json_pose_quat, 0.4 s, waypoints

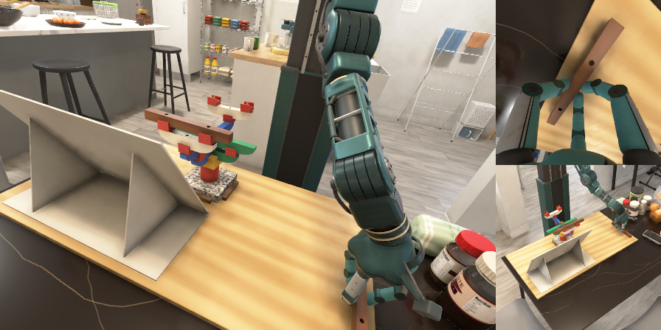R 449 201 37, 0 0 -100, -3 -100 0, 16, tips 0 -23 153, 11 6 149, -11 6 149. Base. Camera 767 53 444, -81 -23 -54, -34 93 12
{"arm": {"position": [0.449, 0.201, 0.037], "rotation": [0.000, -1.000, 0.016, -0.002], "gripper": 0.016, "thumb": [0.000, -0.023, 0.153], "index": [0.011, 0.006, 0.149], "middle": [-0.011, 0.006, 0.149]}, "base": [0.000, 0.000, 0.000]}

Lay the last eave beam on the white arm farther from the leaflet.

{"arm": {"position": [0.447, 0.198, 0.087], "rotation": [0.000, -1.000, 0.018, -0.003], "gripper": 0.000, "thumb": [0.000, -0.006, 0.145], "index": [0.001, 0.001, 0.143], "middle": [0.000, 0.000, 0.143]}}
